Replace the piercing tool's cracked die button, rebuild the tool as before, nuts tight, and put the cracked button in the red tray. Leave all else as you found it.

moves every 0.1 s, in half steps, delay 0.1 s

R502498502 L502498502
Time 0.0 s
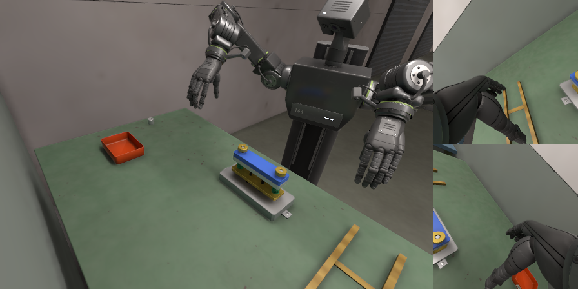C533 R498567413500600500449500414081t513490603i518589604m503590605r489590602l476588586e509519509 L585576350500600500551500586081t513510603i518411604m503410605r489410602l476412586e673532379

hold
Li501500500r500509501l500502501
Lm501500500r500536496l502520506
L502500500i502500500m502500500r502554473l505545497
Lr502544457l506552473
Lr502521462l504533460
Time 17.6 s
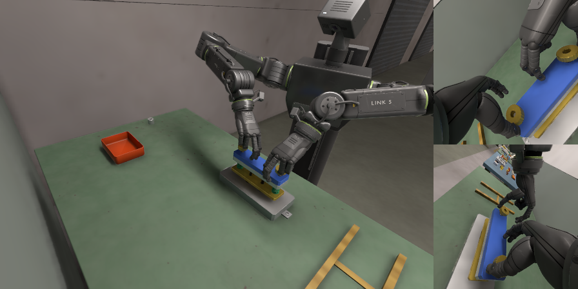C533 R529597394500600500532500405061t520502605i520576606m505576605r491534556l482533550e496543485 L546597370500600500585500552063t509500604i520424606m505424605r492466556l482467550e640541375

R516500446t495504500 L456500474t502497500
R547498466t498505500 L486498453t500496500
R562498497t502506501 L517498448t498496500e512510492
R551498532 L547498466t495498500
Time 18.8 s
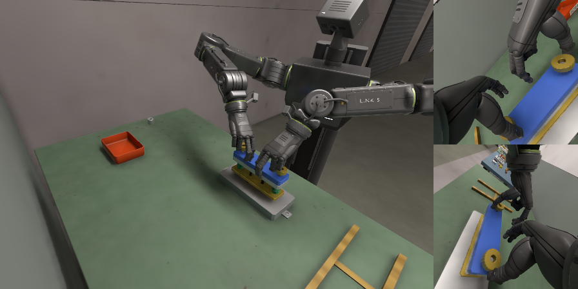C533 R525597390500600500532500405065t513498604i520576606m505576605r491534556l482533550e496543483 L541598372500600500585500552065t513502604i520424606m505424605r492466556l482467550e636541376

R564496495t502504501 L514498444t498496501
R557498535t505503501 L548498460t494497500
R533498563t509498501 L571498490t493501500
R486494577t507494500e482504568 L570492539t495505499e560480493
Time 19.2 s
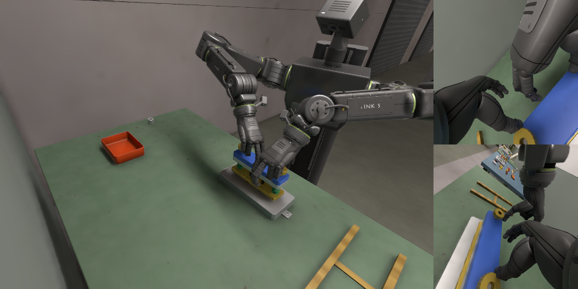C533 R531597386500600500533500405056t506508604i520576606m505576605r491534556l482533550e499541478 L539598364500600501585499552057t516494605i520424606m505424605r492466556l482467550e636543376

R448488572t503491500 L552486572t498505499e544470502
R446490549t501495500 L529488564t501502500
R467496523t498499500
Lt502500500
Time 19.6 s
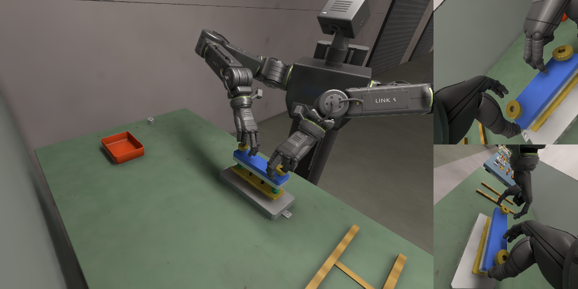C533 R528596398500600499532499405062t516501605i520576606m505576605r491534556l482533550e496542490 L549596371499600500585501552061t510497604i520424606m505424605r492466556l482467550e644539375

L506500501
R504498501t499501500
hold
hold
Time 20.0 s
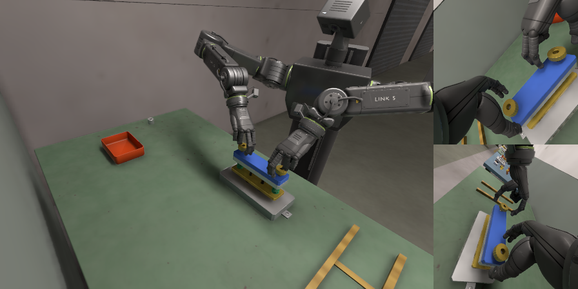C533 R527596398500600500532500405061t513502605i520576606m505576605r491534556l482533550e495543491 L550596372500600500585500552060t512497604i520424606m505424605r492466556l482467550e645539375

R502500502500516500500t500502500i500499500m500497500 L502500502500516500500t501496500i500501500m500503500
R502502502500532500500t500507500i500493500m500492500 L502502500500530500500t501490500i500507500m500508500
R504502503500544500500t500511500i500489500m500488500 L502502500500542502500t500487500i500511500m500512500
R504498501500544502500t499511500i500490500m500488500 L504500501500544502500t500488500i500511500m500512500
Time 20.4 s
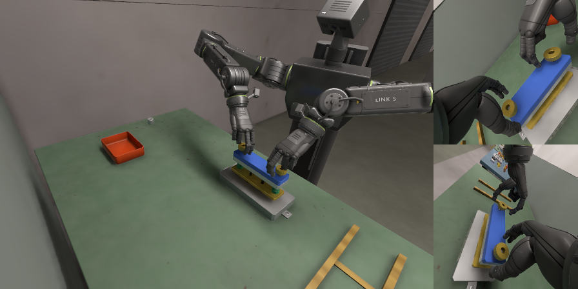C533 R526596399500600500525500403056t513504605i520574606m505573605r491534556l482533550e496542491 L550596373500600500589500546054t513494604i520426606m505427605r492466556l482467550e645540375

R504498501500532502500t499510500i500489500m500488500 L502498500500532502500t500489500i500511500m500512500
R502498500t500510500i500487500m500488500 L502500500500518500500t500491500i500513500m500512500
Rt500510500i500487500m500488500 Lt500491500i500513500m500512500
Rt500511500i500492500m500500499 Lt500500499i500502499m500501499
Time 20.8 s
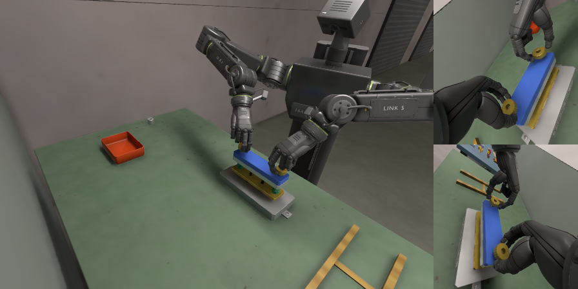C533 R527596399499600500505500400029t512517605i520559606m505558606r491534556l482533550e497538491 L550596372500600500596500527027t513481605i520441606m505441606r492466556l482467550e647543373

R502500502500500500500t500503499i499497499m500497498r500500499l500500499 Lt500493498i499501499m500502498r500500498
Rt501509497i499494497m500494497r500500498l500500498 Lt501486496i499503498m500504497l501500498
R502500502t501514495i498491496m500490496r500500497l501500498 Lt501485496i499505498m500506497r500500497
R502498502500498500500l501501498 L502498502500496500500t501487497i499506498m500508497
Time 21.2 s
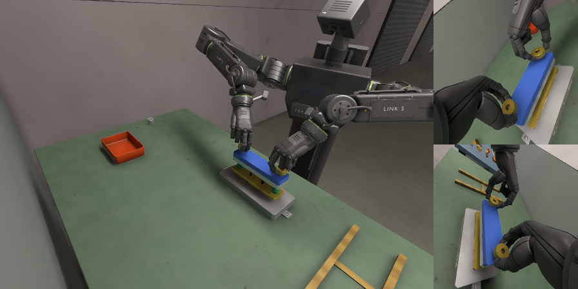C533 R527596399499600500505500400026t512519605i520557606m505558606r491534555l482533549e497538490 L550596372500600500596500526026t513481604i520443606m505442605r492466554l482467549e647544373

R501498504500484500500i499492498m499491497r500500498l501501498e492522501 L502498502500484500500t501490498i500505499m500507498r500500498l501500498
R501498504500470500500r500500498l501500498 L502498502500470500500r500500498
R501496504500458500500r500500498l500500498 L502494502500458500500r500500498l500500498e483472513
R502492502500452500500 L502492502500454500500i499505499r500500498l500500498
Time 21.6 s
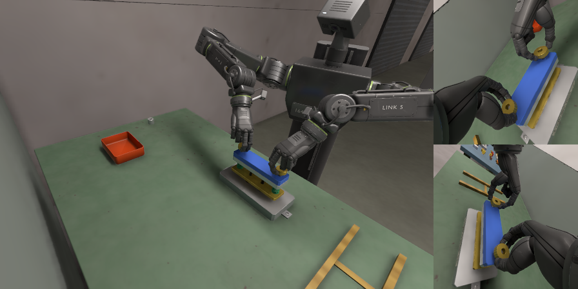C533 R527596399499600500512500401025t513520604i520557605m505557605r492534552l483533547e496541491 L550597372500600500594500533025t513480604i520443605m506442605r492467552l483467547e647542373

R502486502500452500500t501513497r500500498l500500498 L502486502498452500500
R502480502500454500500 L502480502498454500500r500500498l500499498
R502476502500466500500 L502476502498468500500
R501474504500484500500i498491498r500501498l500501498 L502476500
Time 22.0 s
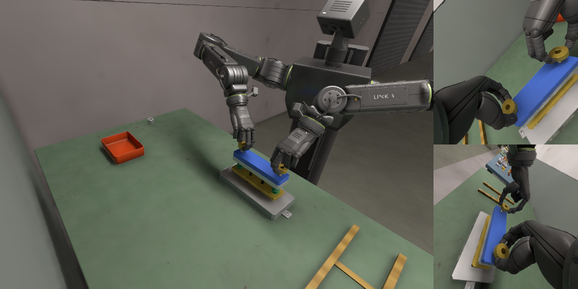C533 R526595399499600500538501407025t513520604i521557606m505557606r492533550l482533545e495545491 L550595372500600500582500558025t513480604i520443605m506442605r492467550l482467545e644537376

R496470509500506500500 L507478483500504500500r500499499l500499499
R489468518500526500500t501512497i499493498m500493497 L513486460500520500500e524512490
R474482532500536500500t501511498i499494499m500494498r500501499l500501499 L519510430500528500500e534534480
R461506548500540500500t501513497i499494498 L524536411500532502500e531552473
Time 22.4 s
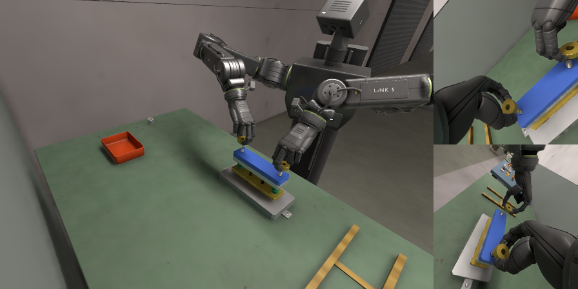C533 R525590400499600500540500408025t513519604i520556606m505556605r492534548l482534543e495544492 L550591370500600500580500560025t513480604i520443605m506442605r492466548l482466543e644536376

R451538560500542500500t501515497i499493498m500493498 L523568407500532502500t500487498i499506499m499508498r500499499l500499500e526570470
R446564565500542500500r500501499 L522592412500532502500t500486497e517582471
R448586564500542500500t501515496 L519612430500532500500t501485496m499508497e507588475
R451598558500540500500e492562557 L515620448500532500500i499506498r499499499e499584482
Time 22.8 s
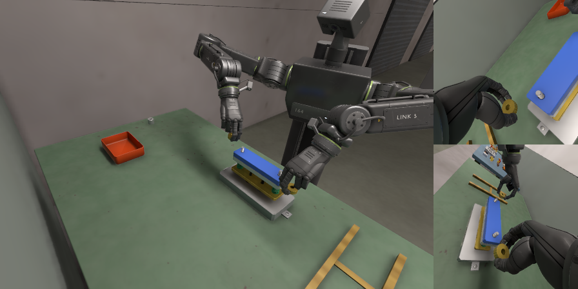C533 R519593407500600500519500402025t513519604i520556605m505556605r492535548l482535542e493547504 L553598357500600500589500546025t513480604i520443605m505443606r492465548l482465543e649546372

R461606548500540500500e494560544 L510616467498532500500t501485496
R471610539500540500500e495560528 L507600483498530502500i499507498
R481602525500542500500e495546505 L505572493
R491588517502540502500e494534489 L504544499500510502500
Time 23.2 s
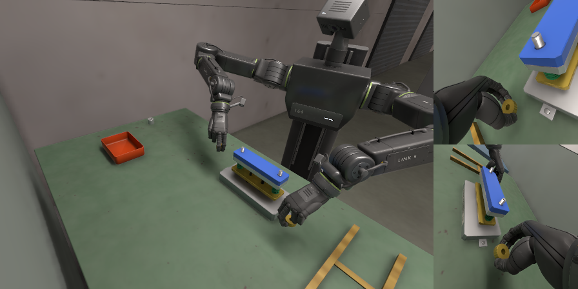C533 R510612417500600500492500400025t513519604i520556605m505556606r492536547l482535542e492558513 L555620348500600500596500526025t513480604i520443605m505443605r491464547l482465543e649560369

R499562508500528502500 L504522501
R501540504 L502508502
R502520502
hold
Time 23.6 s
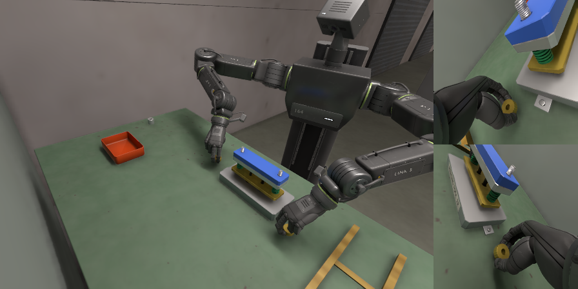C533 R508625419500600500475500403025t513519604i520556605m505556606r492536547l482535542e492562512 L555626347500600500598500522025t513480604i520443605m505443605r491464547l482465543e649564369

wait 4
L504498501
Lt499485496
hold
hold
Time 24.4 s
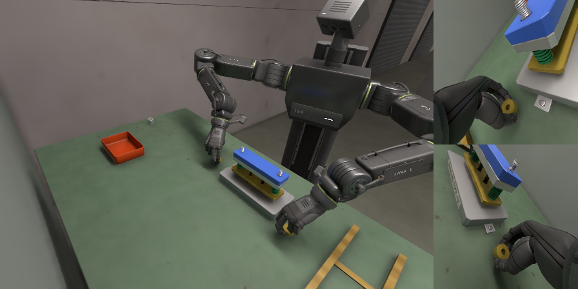C533 R508626419500600500474500403025t513519604i520556605m505556606r492536547l482535542e492563512 L555626347500600500597500522025t513480604i520443605m505443605r491464547l482465543e649564369

Rt500511498i499494499m500494498 Lt500489498i500505499m500507498
R502496500t500504499i500498499m500498499 L502496500t501496499i500502499m500503499
Rt500499500i500501500m500501500 Lt501500500i500499500m500499500
Rt500499500 Lt501501500i500498500
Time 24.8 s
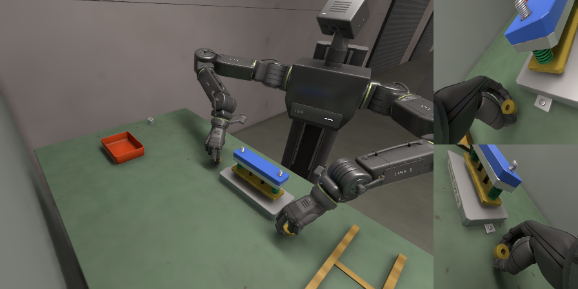C533 R508626419500600500474500403026t512518604i520556606m505557606r492536547l482535542e492563512 L555626347500600500597500522025t512481604i520443605m505442606r491464547l482465543e649564369

Rt500499500i500502500m500502500 Lt500501500i500498500m500498500
R502494500t500498500i500503500m500503500 L504496503t500502500i500498500m500498500
R502478500t500495500i500507500m500507500r500499501l500500501 L504480503t500505500i500494500m500494500r500501501l500501501
R504456501500502500500t500490500i500512500m500512500r500498503l501498502 L504462503500498500500t500511500i500489500m500489500r500502503l500500502
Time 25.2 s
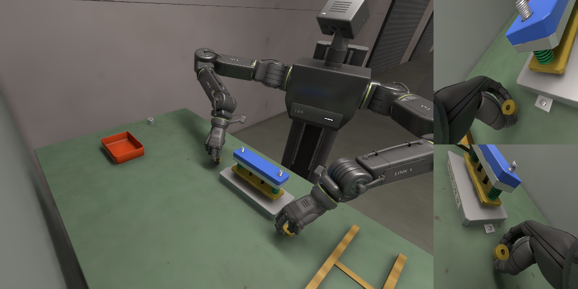C533 R508626419500600500474500403030t512516604i520558605m505559606r492536547l482535542e492563512 L555626347500600500597500522030t512482604i520441605m505440606r491464547l482465543e649563369

R507424497500512500500t500486500i500516500m500515500r500499505l500499503 L504446503500486500500t500515500i500484500m500485500r500501505l500501503
R512398492502522500500i500513500m500512499r500499504l500499505 L506440503500474500500l501502505
R522380478500530500500l500499504e503444460 L509438504500462500500r500500502
R537378462500532500500r500500502 L515440505500458500500r500500502l500500502
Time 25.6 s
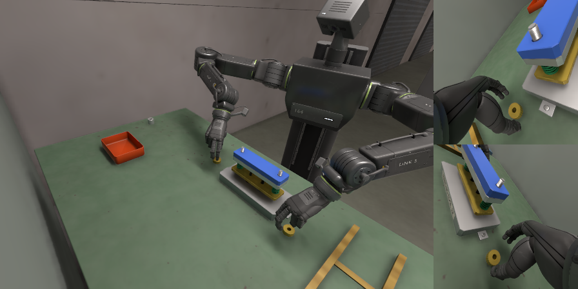C533 R509616419500600500469500405058t512503604i520575606m505574606r492534551l482534546e492560512 L556619347500600500596500528058t512496605i520425605m505425606r491466551l482466546e650559369

R555392443500532500500r500500502l501499502 L521442506500458500500l500500502
R570412427500532500500 L525444509500458500500r500500502
R583438413500534500500r500500502e542402359 L526446511500458500500e512450512
R588460404500534500500l500500501e563390351 L526452511500460500500r500500502
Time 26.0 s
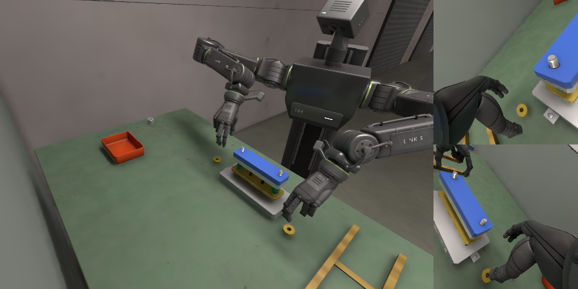C533 R516597410500600500452500412064t512501604i520577606m505577605r492534554l482532549e493548499 L558609348500600500586500551063t512499604i520424605m505424606r491466553l482467549e652550370

R591486401500534502500e586394347 L521466508500472500500
R588506404500534502500e596420353 L513482504500484500500
R578526418500532502500e590452370
R558540439498530500500e582470395 L502498502
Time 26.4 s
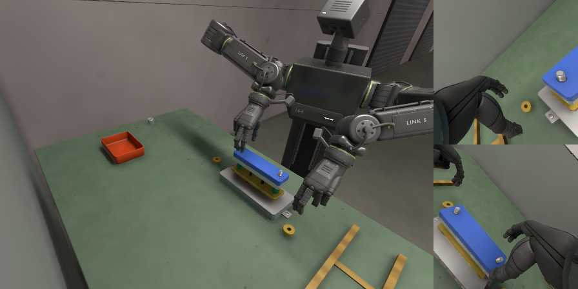C533 R531593394500600501435501424064t512501604i520577606m505577605r492534555l482532550e505531474 L562603349500600500575500566063t512499604i520423605m505424606r491466555l482467550e654544372

R535548466498522500500e554488428
R515546486e528502456
R504532499
hold
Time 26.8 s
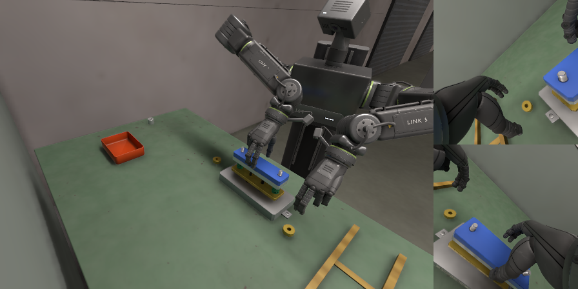C533 R538600385500600501425501434064t512501604i520577606m505577605r492534555l482532550e516527459 L562602349500600500575500566063t512499604i520423605m505424606r491466555l482467550e654544372

hold
R502500502
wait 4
L499500504
hold
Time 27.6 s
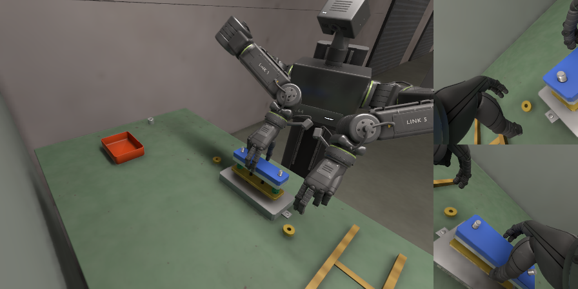C533 R538602385500600501425500434064t512501604i520577606m505577605r492534555l482532550e516528458 L562603349500600500575500566063t512499604i520423605m505424606r491466555l482467550e654544372

hold
hold
R500500502t500504500i500499499m500497500
R502502502t500509500i500493499m500491500
Rt500513500i500489500m500488500
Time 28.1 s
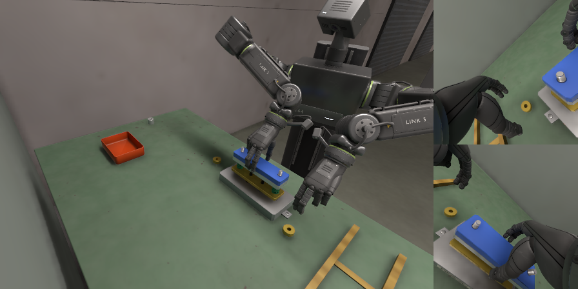C533 R538603385500600501425500434061t512503604i520576605m505575605r492534555l482532550e516528458 L562603350500600500575500566063t512499604i520423605m505424606r491466555l482467550e654544372

R502502502t500512500i500487500m500488500
Rt500511500i500487500m500494500
Rt501506500i499498500m500497500
Rt502520497i499493499m500492498r500500498l500501498
Rt503532492i498486498m500485496l501500498
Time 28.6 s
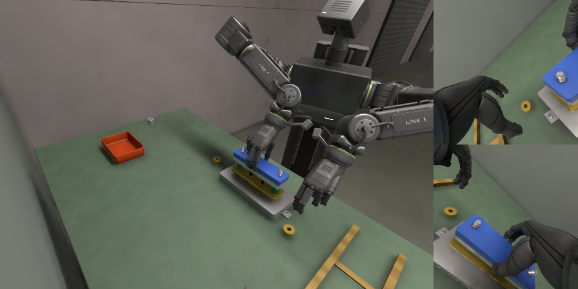C533 R538603385500600501425500434046t512510605i520568606m505568606r492534555l482532550e516528458 L562603350500600500575500566063t512499604i520423605m505424606r491466555l482467550e654544372

Rt503534490i498483497m500483495r500500497l501500498
Rt503535489i498481496m500481494l501500498
Rr500500498
R500498502r500500498l500500498
R500488502r500500498l500500498
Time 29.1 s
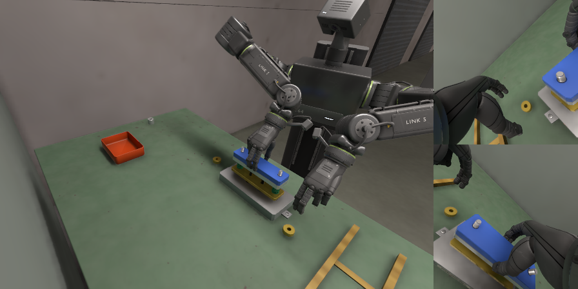C533 R538603385500600501425500434043t512512605i520568605m506568605r492534551l483533547e516528458 L562603350500600500575500566063t512499604i520423605m505424606r491466555l482467550e654544372

R500474502
R502460502r499500498l500500498
R502448502
R502444502
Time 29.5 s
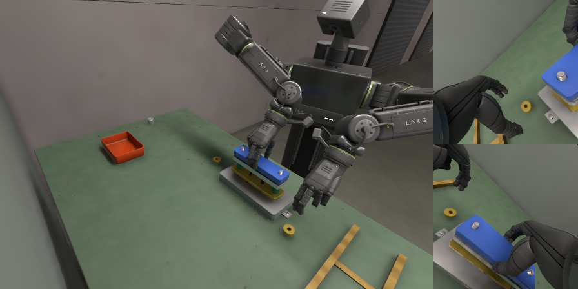C533 R538600385500600501425501434043t512512605i520567605m506568605r492534549l482533545e516527459 L562603349500600500575500566063t512499604i520423605m505424606r491466555l482467550e654544372

R499440504
R483448503i499482497r500501499l500501499
R461458503e487494526 L499496504
R428482503e474508532 L494480511
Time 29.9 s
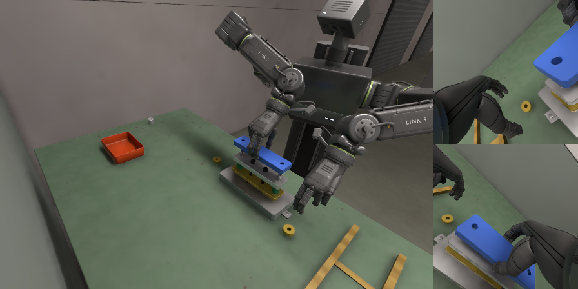C533 R537592385500600501425501434043t512512605i520567605m506568605r491534548l482533544e516525462 L562603349500600500575500566063t512499604i520423605m505424606r491466555l482467550e654544372

R402500505e461522536 L485462526
R383518505e455534537 L468456555
R377532508e453542534 L448458584
R379544509r500501499l500501500e450558530 L434474606
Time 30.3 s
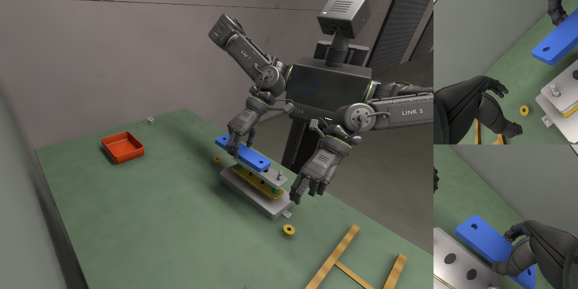C533 R521593386500600501425501434043t512512605i521567605m506568605r492534548l482534543e510527468 L558597355500600500575500566063t512499604i520423605m505424606r491466555l482467550e652541373

R383554507e449572525 L427488615
R389566506e447588521 L426506619
R396576504e459580515 L428520615
R410588504e468576506 L440532599
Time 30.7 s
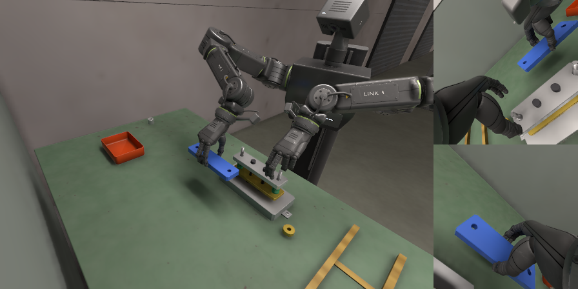C533 R501603386501600501425501434043t512512605i521567605m506568605r492535547l482535543e501538474 L546596373500600500575500566063t512499604i520423605m505424606r491466555l482467550e640537377

R424596505e476576500 L456542575
R451594503e481576494 L475546546
R471584501e490558490 L492544521
R492560501 L501530508
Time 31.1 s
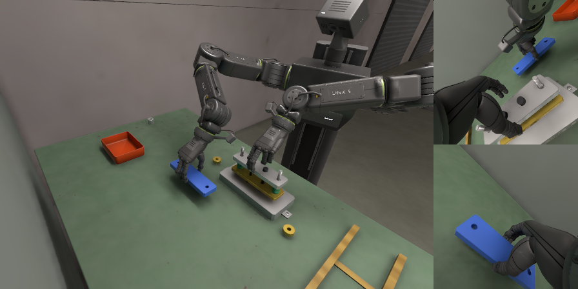C533 R488618387501600501425501434043t512512605i521567605m506568605r492535547l482535543e496551475 L538602385500600500575500566063t512499604i520423605m505424606r491466555l482467550e627537381

R500536500
R504514501
hold
hold
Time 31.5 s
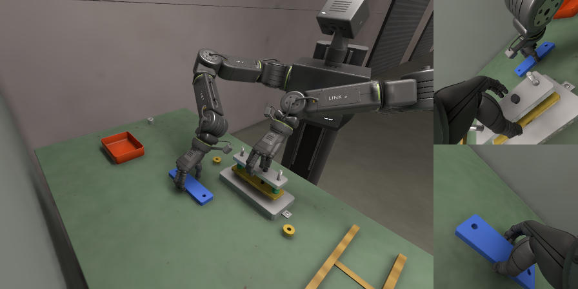C533 R487627387500600501425500434043t512512605i521567605m506568605r492535547l482535543e496556474 L538606386500600500575500566063t512499604i520423605m505424606r491466555l482467550e626539381

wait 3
Rt504535489m498481495r500501500 L504498499
L506498499
hold
hold
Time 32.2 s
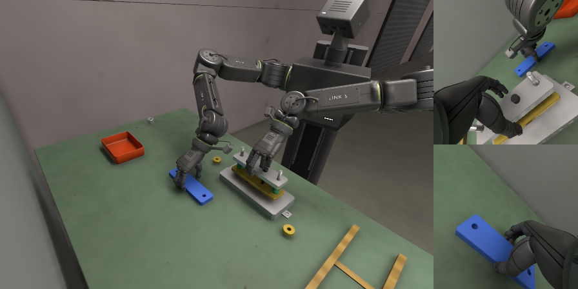C533 R487627387500600501425500434043t512512605i520567605m505568605r492536547l482535543e496556474 L538606386500600500575500566063t512499604i520423605m505424606r491466555l482467550e626539381

hold
R504492501
hold
hold
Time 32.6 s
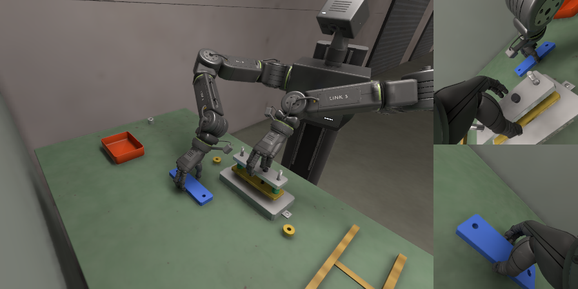C533 R487627387500600501425500434043t513512605i520568605m504567606r492536547l482535543e496556474 L538606386500600500575500566063t512499604i520423605m505424606r491466555l482467550e626539381

L504498501
R502498500t503531491i499484497m500484495 Lt500498500i500502500m501501499
Rt501513498i500493499m500493498 L504500501t500492500i500508500m501507499
Rt500499500i500501500m500501500 L504502501t500488500i500512500m500512500
R504498503 Lt500488500i500512500m500512500
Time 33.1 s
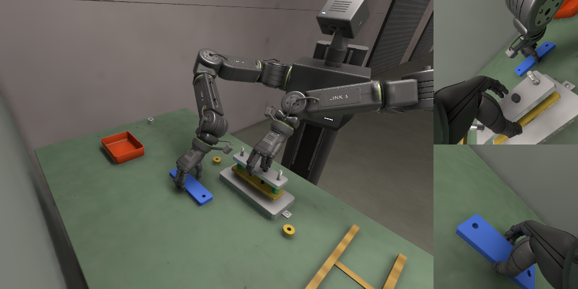C533 R487627387500600500425500434044t513511605i520568605m504567606r492536547l482535543e496556473 L538606385500600500575500566058t512496604i520426605m505426605r491466555l482467550e626539381

Rt500499500i500502500m500502500 Lt500489500i500509500m500512500
Rt500499500i500502500m500502500 Lt501491499i499504499m500503499
Rt500496500i500504500m500504500 Lt502477496i499510498m499509497r500500498l501500498
Rt500491500i500509500m500509500r500499504l500499503 L504502503t503465491i498516497m499515495
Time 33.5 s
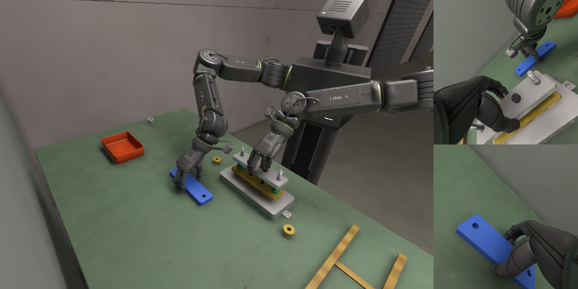C533 R487627387500600500425500434049t513509605i520570605m504570606r492536547l482535543e496556474 L538606385500600500575500566045t512491605i520433606m506433606r491466555l482467550e626540381

Rr500499503 Li498517497r500500498
R502498500t500496500i500504500m501504500r500498506l501499505 Lt503465490i498520497m500518495r500500498l501500498
Ri500499500r500499504 Lr500500498
Rr500499504l501499503 Lr500500498l500500498
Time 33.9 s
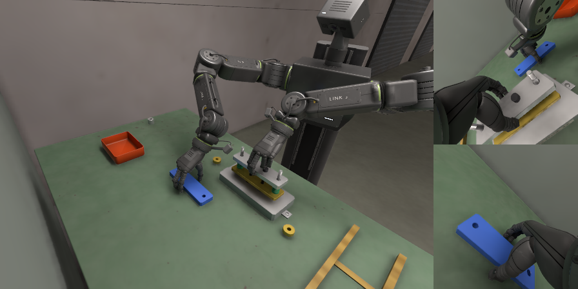C533 R487627387500600501425500434065t513501605i520578606m505578606r492534552l482533547e496557474 L538607385500600500575500566043t512489605i520433605m505433605r491466553l483467547e626540381

L504500501
Rr500500502l500500501 L504486501i499519496r500500498l500500498
Rl500500501 L504470501
L504450501
L504434503t503465489r500499498l500499498
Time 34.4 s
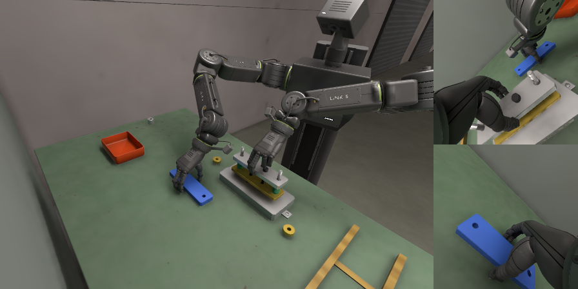C533 R487627387500600501425500434064t513501605i520577606m505578606r492534555l482533550e496557474 L538606385500600500575500566043t512489605i520433606m506433605r492466550l482467545e627539381

L504430503
L504424503
L507422493e515472509
R504496503 L513416484r500499499l500499499e521472506
